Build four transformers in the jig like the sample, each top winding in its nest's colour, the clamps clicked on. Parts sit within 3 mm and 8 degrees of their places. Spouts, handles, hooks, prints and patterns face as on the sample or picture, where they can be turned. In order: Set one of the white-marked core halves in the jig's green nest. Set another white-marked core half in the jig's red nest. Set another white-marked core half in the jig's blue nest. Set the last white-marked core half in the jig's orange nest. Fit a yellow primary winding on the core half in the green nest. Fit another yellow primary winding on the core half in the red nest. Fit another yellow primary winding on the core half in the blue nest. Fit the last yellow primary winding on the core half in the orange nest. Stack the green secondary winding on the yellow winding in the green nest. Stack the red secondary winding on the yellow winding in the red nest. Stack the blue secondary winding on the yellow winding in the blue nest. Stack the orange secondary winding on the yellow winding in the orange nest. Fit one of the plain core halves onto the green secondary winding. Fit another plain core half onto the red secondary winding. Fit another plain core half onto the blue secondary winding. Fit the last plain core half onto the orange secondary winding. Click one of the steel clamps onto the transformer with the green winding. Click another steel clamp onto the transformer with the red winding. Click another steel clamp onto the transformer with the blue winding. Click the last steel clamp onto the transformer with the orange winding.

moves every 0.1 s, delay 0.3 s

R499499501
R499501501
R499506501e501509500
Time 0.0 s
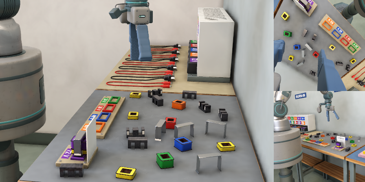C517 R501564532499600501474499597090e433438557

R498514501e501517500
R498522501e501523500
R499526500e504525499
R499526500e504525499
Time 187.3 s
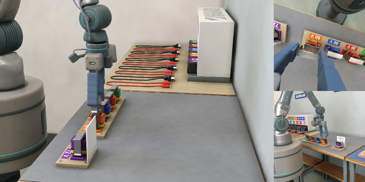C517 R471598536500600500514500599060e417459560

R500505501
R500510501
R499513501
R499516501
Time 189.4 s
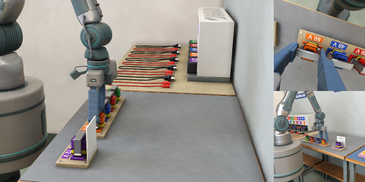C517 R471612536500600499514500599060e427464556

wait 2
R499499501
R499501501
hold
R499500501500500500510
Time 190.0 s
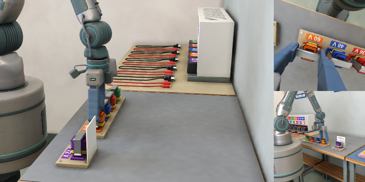C517 R471611536501600500514500599060e426464556

R499499501499500500507
hold
R499499501
hold
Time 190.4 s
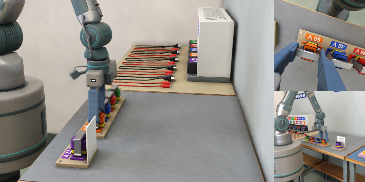C517 R471611536501600500514500599069e427464556

R499497502
R499494502
R499487502
R499478501
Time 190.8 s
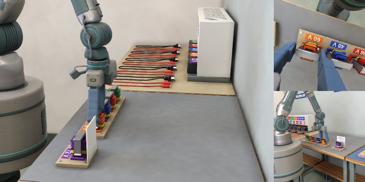C517 R471612536500600499514501599067e427464556

R499465501
R499455501500500500523
R499450501
R498450501
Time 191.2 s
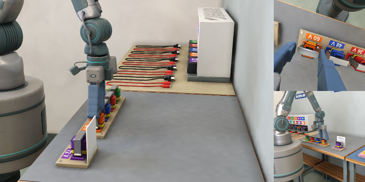C517 R471607537500600499514501599067e424462558

R498456500
R499465500
R499476501
R499483501
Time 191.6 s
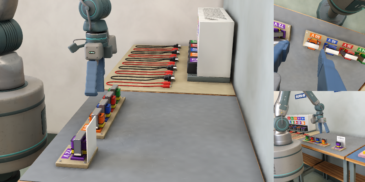C517 R471586537501600499514501599090e406455565

R499491501
hold
hold
hold
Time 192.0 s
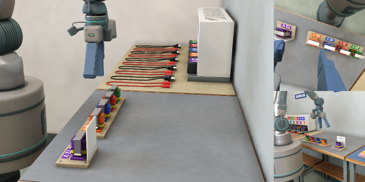C517 R471578537501600499514500599090e402454567

hold
hold
hold
hold
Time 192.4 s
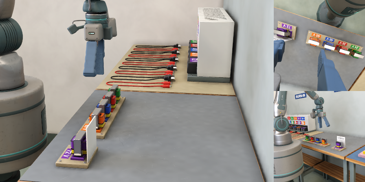C517 R471577537500600500514500599090e402454567

hold
hold
hold
hold
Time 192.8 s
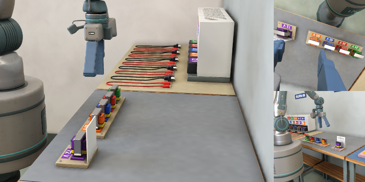C517 R471577537500600500514500599090e402454567

hold
hold
hold
hold
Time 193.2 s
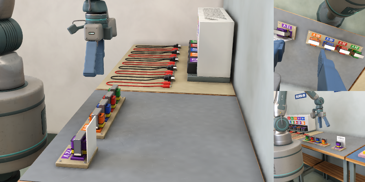C517 R471577537500600500514500599090e402454567

done
